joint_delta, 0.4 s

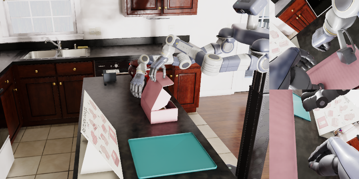R joints 1 74 -31 22 66 -69 -60, 706 -39 116, 4 9 -99, 44 89 10, 0, tips 15 43 124, 22 53 126, 4 51 125, -13 51 122, -27 53 109. L joints 7 94 -76 66 63 -91 61, 591 -4 243, -16 -2 -99, -98 -8 16, 50, tips 15 -14 125, 21 -79 125, 4 -80 126, -12 -80 122, -28 -81 109. Torso joints 673. Base. Camera 904 1427 750, -10 -92 -37, -99 12 -2

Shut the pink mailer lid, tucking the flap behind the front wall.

R500501500500500499501500t501504499i499496499m500499500r500501500l500500500 L534481459626451512598501t500500500i500500500m500500500r500500500l500500500 T499 B500500500
